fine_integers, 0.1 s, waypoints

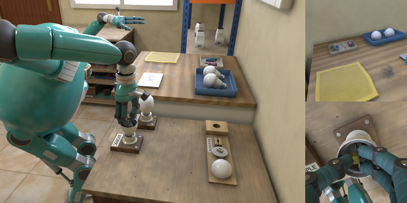R 303 -431 103, 2 1 -100, -69 -72 -2, 5, tips 0 -12 145, 12 10 147, -12 11 147. L 442 275 285, 75 -66 -7, -66 -73 -15, 126, tips 0 75 145, 12 -74 147, -12 -74 147. Base. Camera 235 -1091 538, 19 86 -48, 98 -22 0
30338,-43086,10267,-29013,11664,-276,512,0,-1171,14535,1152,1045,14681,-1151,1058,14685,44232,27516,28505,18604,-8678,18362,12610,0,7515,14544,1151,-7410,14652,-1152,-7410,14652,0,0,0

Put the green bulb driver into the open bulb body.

30337,-43081,10252,-29040,11691,-395,840,0,-1409,14555,1151,1271,14687,-1151,1271,14692,44225,27521,28527,18603,-8678,18362,12610,0,7516,14543,1151,-7410,14652,-1152,-7410,14652,-3,8,0
